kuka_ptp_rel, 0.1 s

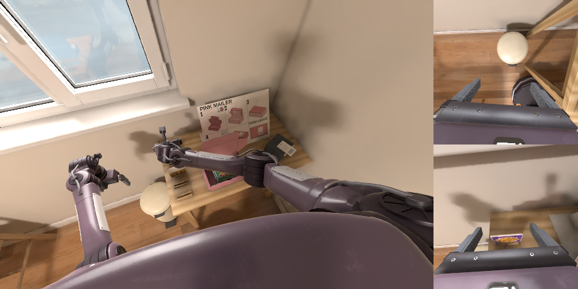R joints 45 -3 -78 54 7 -51 67, 640 116 142, 75 9 -65, 13 -99 1, 105. L joints 13 5 23 76 -9 -90 -14, 494 394 74, 0 0 -100, 0 -100 0, 110. Torso joints 852. Base. Head -14 55. Camera 127 -14 792, 55 -14 -82, -24 -97 0

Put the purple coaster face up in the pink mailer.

R: PTP_REL {A1 0.00, A2 -0.04, A3 0.03, A4 -0.07, A5 0.00, A6 0.03, A7 -0.03}
L: PTP_REL {A1 0.03, A2 0.01, A3 0.00, A4 -0.05, A5 0.00, A6 0.01, A7 -0.01}
